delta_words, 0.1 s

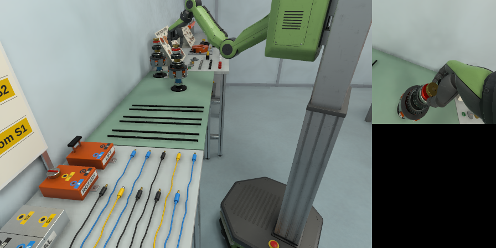R -66 245 1274, 0 100 0, -89 0 45, 25, tips 12 19 125, 17 73 126, 6 45 70, -10 42 62. Base. Camera 1303, -2 51 86, 100 4 0

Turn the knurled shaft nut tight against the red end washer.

R right 0 tipaway 0 close 10t482508500i517492500m500500499r500500500
